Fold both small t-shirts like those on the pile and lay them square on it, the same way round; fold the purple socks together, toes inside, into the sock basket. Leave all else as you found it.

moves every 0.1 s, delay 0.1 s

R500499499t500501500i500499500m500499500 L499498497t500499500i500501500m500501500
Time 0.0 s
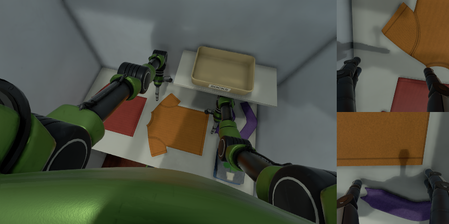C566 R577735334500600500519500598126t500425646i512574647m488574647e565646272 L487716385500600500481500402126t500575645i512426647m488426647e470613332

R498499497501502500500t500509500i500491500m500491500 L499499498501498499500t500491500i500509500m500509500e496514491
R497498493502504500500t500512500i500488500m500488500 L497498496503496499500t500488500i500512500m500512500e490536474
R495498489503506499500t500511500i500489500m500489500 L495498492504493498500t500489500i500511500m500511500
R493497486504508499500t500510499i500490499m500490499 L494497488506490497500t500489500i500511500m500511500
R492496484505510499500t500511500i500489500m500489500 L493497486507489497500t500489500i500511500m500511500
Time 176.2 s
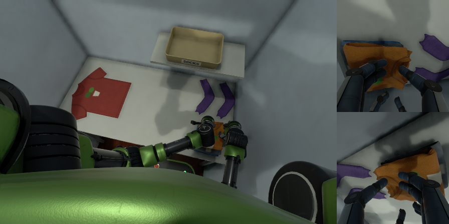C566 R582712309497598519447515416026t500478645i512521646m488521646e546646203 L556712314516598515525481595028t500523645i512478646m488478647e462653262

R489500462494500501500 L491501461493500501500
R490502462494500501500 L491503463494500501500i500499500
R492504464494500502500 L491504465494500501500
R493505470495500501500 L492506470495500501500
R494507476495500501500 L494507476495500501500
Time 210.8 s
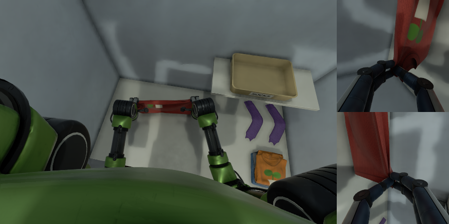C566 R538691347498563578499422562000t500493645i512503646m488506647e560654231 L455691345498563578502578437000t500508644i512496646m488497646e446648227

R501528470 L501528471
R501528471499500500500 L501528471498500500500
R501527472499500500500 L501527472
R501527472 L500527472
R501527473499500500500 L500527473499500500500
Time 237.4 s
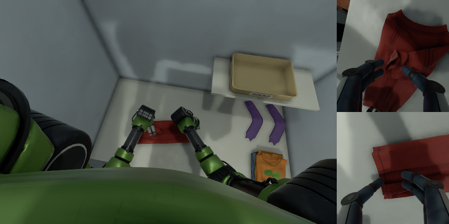C566 R535728319500600500400500502037t500473646i512526646m488526647e555653244 L476726317511594467469535589037t500528646i512474647m488474647e443652241

L500508491
L501506488
L502502485
L502499482
L503497481
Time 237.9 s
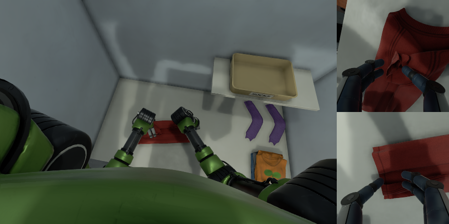C566 R535728319500600500400500502037t500473646i512526646m488526647e555653244 L476729313511594467469535589037t500528646i512474647m488474647e441651238

L503497480
L504497480
L504499480
L503501480
L503503480
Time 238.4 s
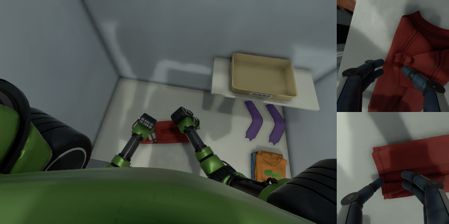C566 R535728319500600500400500502037t500473646i512526646m488526647e555653244 L477729306511594467469534589037t500528646i512474647m488474647e437650234

L503505479
L503505480
L503505483
L501502488
L500497493
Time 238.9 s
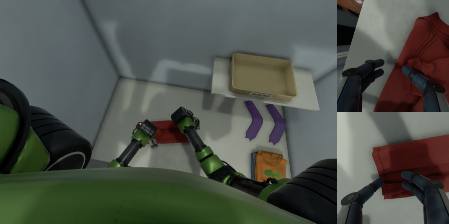C566 R535728319500600500400500502037t500473646i512526646m488526647e555653244 L478730298511594467469535589037t500528646i512474647m488474647e432648231

L500492497
L499487499
L499485499
L497484499
L498486499
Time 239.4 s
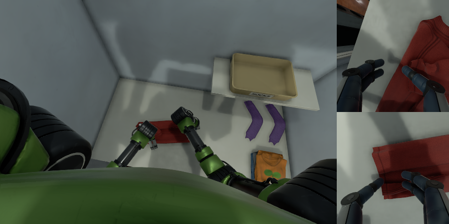C566 R535728319500600500400500502037t500473646i512526646m488526647e555653244 L478727297511594467469535589037t500528646i512474647m488474647e431648230

hold
hold
hold
hold
R499501499 L493499505
R498502500 L485499511
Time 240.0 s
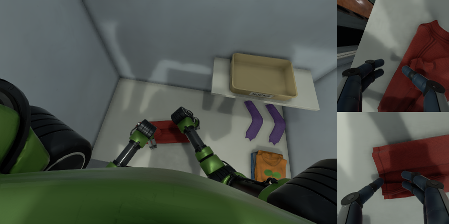C566 R535728319500600500400500502037t500473646i512526646m488526647e555653244 L477724297511594467469535589037t500528646i512474647m488474647e431647229

R497504500 L477500516499501500500
R496505500 L473501519
R497506500 L472502520499501500500
R498507499 L472503520499502500500
R499507499 L475504519499502500500
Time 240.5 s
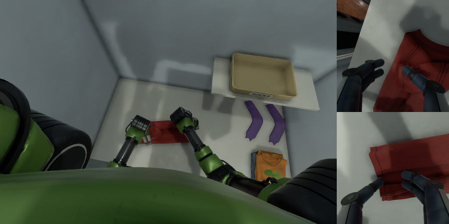C566 R533730319500600500400500502037t500473646i512526646m488526647e554653245 L468724304512593466470536588037t500528646i512474647m488474647e441648228

R499508499 L478505517499502500500
R500507499 L483509513
R500507499 L486512511500501500500
R500506499 L490517507
R500505499 L493519505
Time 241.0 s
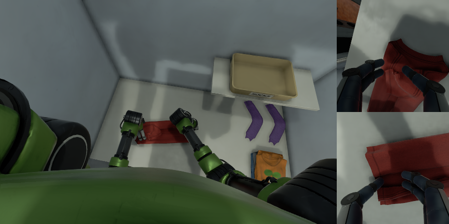C566 R533733319500600500400500502037t500473646i512526646m488526647e554653246 L460728311511593464472538588037t500528646i512474647m488474647e446650232

R500503499 L497515503
hold
hold
L500500499500500500500
hold
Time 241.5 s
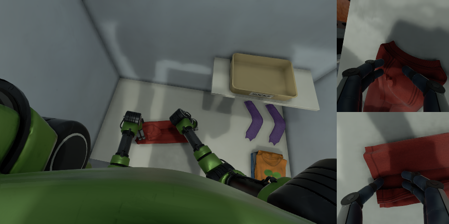C566 R533734319500600500400500502037t500473646i512526646m488526647e554653246 L459732312511593464473538588037t500528646i512474647m488474647e447651234

hold
R500503499 L500503499
R500506499 L500506499
R500507499 L500507499
R500506499 L500506499
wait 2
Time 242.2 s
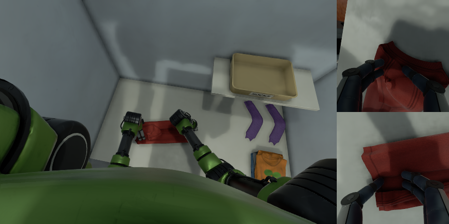C566 R533737319500600500400500502036t500473646i512526646m488526647e553653247 L459735312511593464473538588036t500527645i512474647m488474647e447651235

hold
R501501502500497500500 L501501496500498500500
R501501505500495500500 L502501492500496500500
R501501509500493500500t500501500i500500501 L503501488500493500500
R501501510500491500500 L504501486500492500500
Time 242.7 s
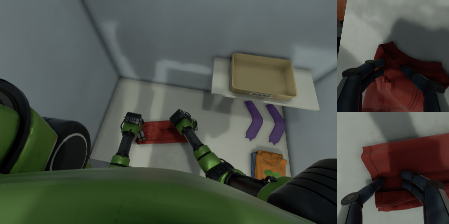C566 R533737320500600500400500497036t500473646i512526646m488526647e553653248 L459735311512593465469537588036t500527645i512474647m488474647e446650233

R501500512501490500500i500501501 L505501484500491500500
R501501513501489500500 L505501482499490500500
R501501514501488500500 L506501481499489500500
R500501514500487499500 L507501481499488500500t500501501
R499501515500486499500 L508501481500488500500
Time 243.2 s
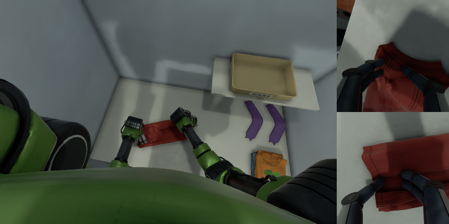C566 R533737326500600500402500482035t500474646i512526647m488526647e552653250 L461735305517593467457537582036t500527645i512474647m488474647e444649228

R498501515500487500500t500499500 L508501480500488500500
R497501515501487500500t500499499 L509501480499488500500
R497501514501488500500 L509501481499489499500t500502501
R497501512501488500500 L509501483499489499500
R497501511501489500500 L509501485500490499500
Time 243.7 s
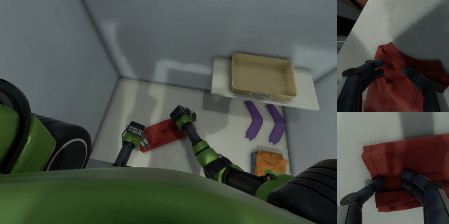C566 R532737332500600499406499465036t500473645i512526647m488526647e551652252 L465735298522593470445537575035t500526646i512474647m488474647e440647224

R497501510501490500500t500500501i500501501 L509501486500491500500t500502500
R497501509501492499500t500499501i500500501m500499500 L507501488499493500500t500503500
Rt500503500i500497500m500497500 L505501492499495500500
R499501503500497500500t500505499i500495499m500495499
hold
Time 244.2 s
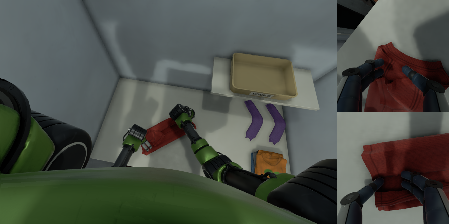C566 R531737335500600500410500456033t500474645i512524646m488524646e551652254 L467735295525593472438537569037t500528645i512474647m488474647e437646222

Rt500502500
Rm500499500
Lt500501500
Rt500499500
Ri500499500
R500500501501498499500 L502501496500498500500t500501501
R498500503501496499500m500500501 L504501493500496500500
R497500506500493500500i500500501 L507501489500494500500
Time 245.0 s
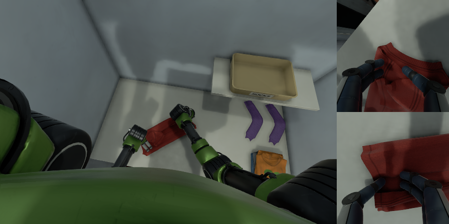C566 R531737335500600500411500454029t500476645i512522646m488522646e550652254 L468735294525593473437537569037t500528645i512474647m488474647e436645222

R495500509500491500500 L510501487499492499500t500501501
R494500511500489500500m500501500 L511501485499490499500
R493500512501488500500 L513501485499489500500
R491500512501487500500 L514501484499488500500t500501500
R490500512501486500500 L516501484500488500500
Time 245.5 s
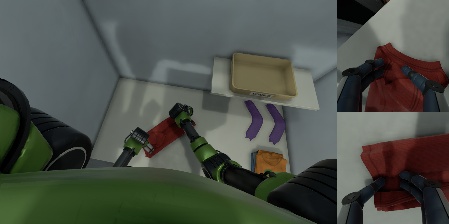C566 R529737339500600500418500443030t500476645i512522646m488522647e549651256 L472735290528593476430537561036t500527646i512474647m488474647e429644222

R489500512500486500500 L517501484500487499500
R489500512500485500500 L518501483500486499500
R487500512500484501500 L519501484499485500500
R487501512501484501500 L520501484499485500500
R486500511501484500500 L521501485499485500500
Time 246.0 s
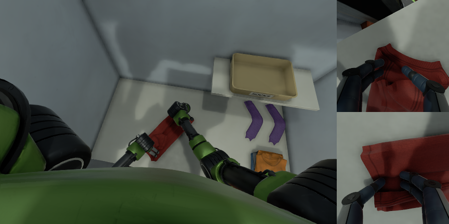C566 R524737344500600499432500427030t500476645i512522646m488522646e548651259 L479735284532593482420537546036t500527645i512474647m488474647e421644228

R486500510501484500500 L522501486500485499500
R485500509501484500500 L522501487500486499500
R484500509500484500500 L522501487499486499500
R484500508500484500500 L523501488499486500500
R484501507500485501500 L523501490499486500500
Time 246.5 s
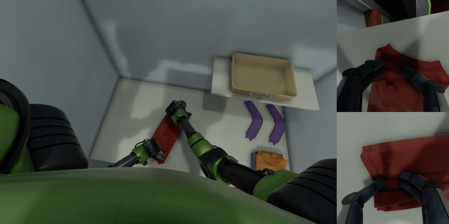C566 R518737348501600500450500414030t500476645i512522646m488522646e546650262 L487735279536593489412537530036t500527645i512474647m488474647e416645237

R485501505501485501500 L522501491499487500500
R486500504501486501500 L521501492499487499500t500502501
R486500503501487500500 L520500493500488499500
R487500502501488500500 L518500494500489499500
R488500502501490500500 L516501495500490500500
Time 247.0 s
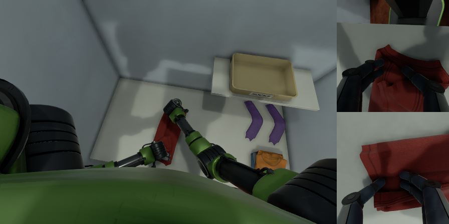C566 R512737350500600500468500405030t500476645i512522646m488522646e544649263 L496735276537593495408537513036t500527646i512474647m488474647e417647244

R490500501500491501500 L515501496499492500500
R493500500500493501500 L511501497499494500500
hold
L503501498
Lt500501500
